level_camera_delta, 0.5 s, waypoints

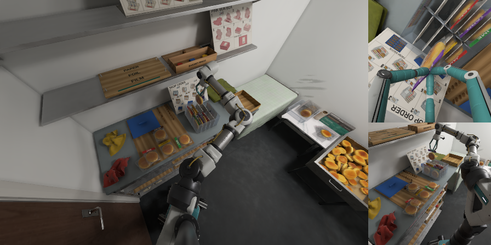R 136 747 785, -12 97 22, -81 4 -58, 2, tips 0 -7 199, 6 4 199, -5 4 198. Base. Head -68 56. Camera 1053, 0 84 55, 100 0 0

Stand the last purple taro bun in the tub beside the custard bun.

R500579499500506501498t500502500i498498499m500499500 B500500500 E501500
